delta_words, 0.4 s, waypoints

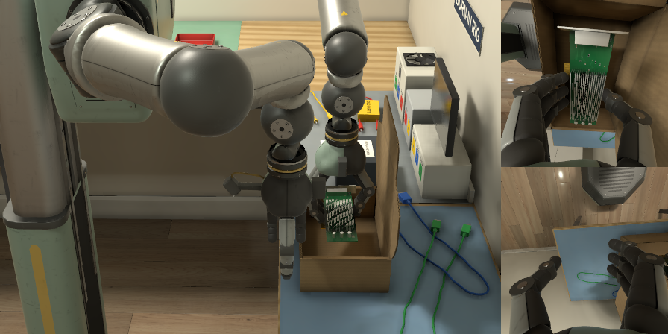R 45 755 1037, 0 100 0, 4 0 100, 73, tips 0 -46 145, 23 44 147, 0 44 147, -23 44 147. L 152 841 1286, 0 100 0, 100 0 -3, 49, tips 0 34 145, 23 -33 147, 0 -33 147, -23 -33 147. Base. Camera 943, -1 50 86, 100 2 0

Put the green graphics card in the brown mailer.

R right 0 open 1t500500500i500500500m500500500r500500500 L right 3 down 64 near 1 tipaway 0 close 15t500489498i500505499m500505499r500506499
